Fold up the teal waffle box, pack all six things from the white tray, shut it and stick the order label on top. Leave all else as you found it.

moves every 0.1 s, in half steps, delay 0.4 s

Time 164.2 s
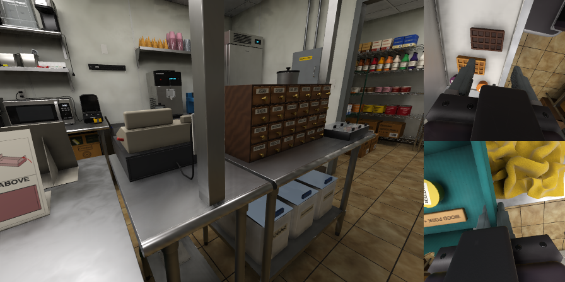C517 R052566306513598484418501443013e037448347 L161561371499600500443499582068e142442395

L606534562
L567520541
hold
L502498504
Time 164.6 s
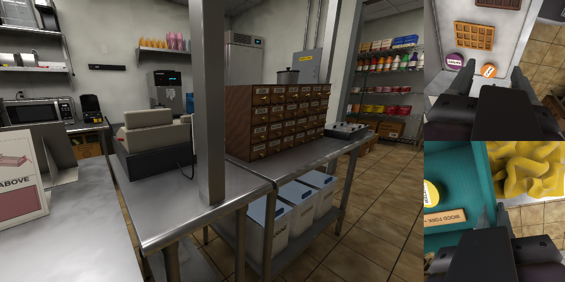C517 R052566306513598484418501443013e037448347 L182568382499600500443499582068e154448400

hold
L498504500
L498534500
Re498500504 L498564500e526546483
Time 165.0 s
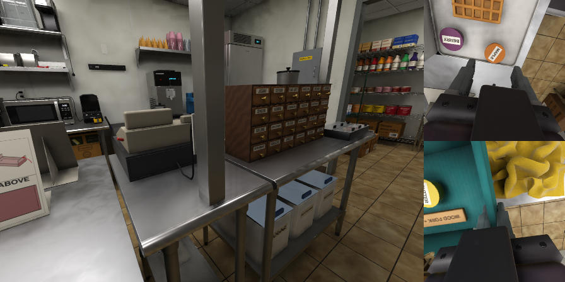C517 R052566306512598483418501443013e037448347 L193572389499600500443500582068e163454406

L496570502500500498500
L498560502
L498548500
L498536500
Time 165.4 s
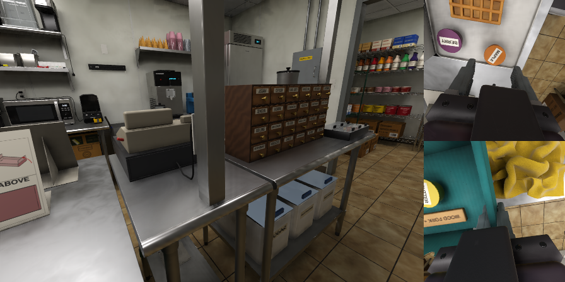C517 R052566306513598483418501443013e037448347 L193577389500600500443499582068e164456405

L498520502
L498506502
hold
L498498500500500500497
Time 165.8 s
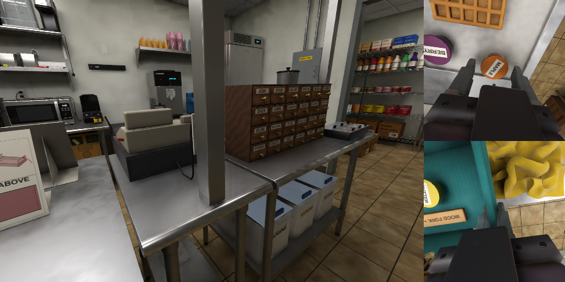C517 R052566306512598483418501443013e037449347 L193590389500600500443500582068e169468402

hold
L498498500500500500497
L498498502
L498498502500500500497
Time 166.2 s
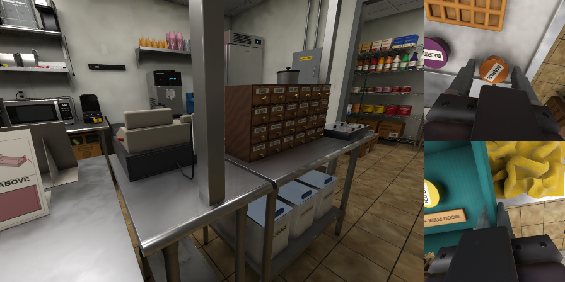C517 R052566306512598483418501443013e037449347 L193591389501600500443500582068e169469402

hold
L500498500500500500497
hold
L498498502500500500497
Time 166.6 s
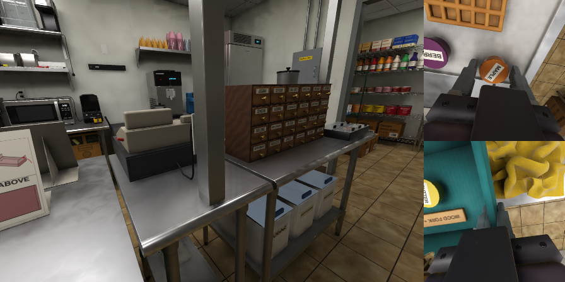C517 R052566306512598483418501443013e037449347 L193591389500600500443500582058e169469402

hold
L498498502500500498497
hold
hold
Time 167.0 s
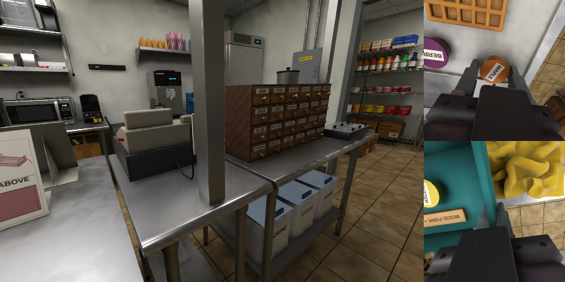C517 R052566306512598483418501443013e037449347 L193591389500600500443500582052e169469402

L498498500500500500497
hold
L500498500498500500496
L500498500498500500508
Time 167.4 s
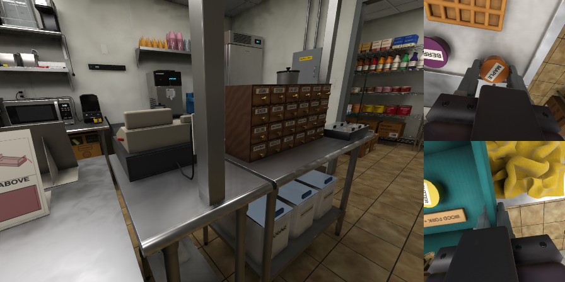C517 R052566306512598483418501443013e037449347 L193591389501600501443500582050e169469402

hold
L498492502
L496458500
L492420499
L472408487
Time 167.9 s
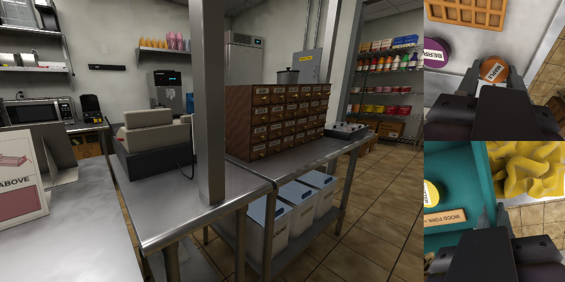C517 R052566306512598483418501443013e037449347 L193591389501600500443501582050e169469402

L447420474
L421438459
L399452447
L388458440
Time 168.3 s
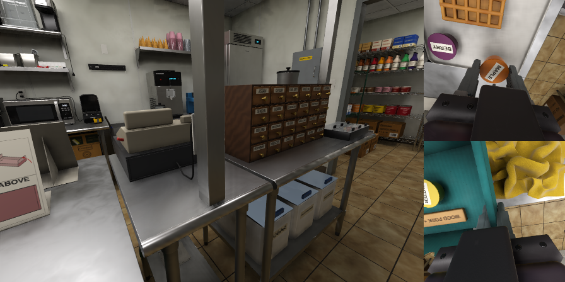C517 R052566306512598483418501443013e037448347 L191578388501600499443501582050e164457403

L384458441
L384458441
L384458441
L384458441
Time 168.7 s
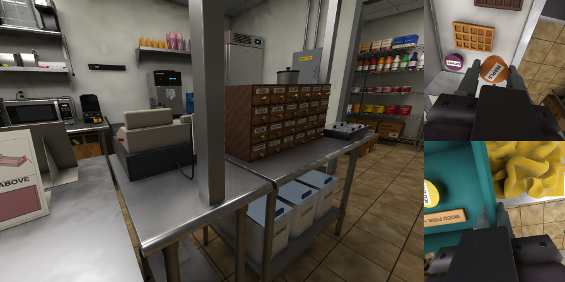C517 R052566306512598484418501443013e037448347 L172567377502600500443501582050e150446396

L384458441
L386458441
L386458441
L392466438
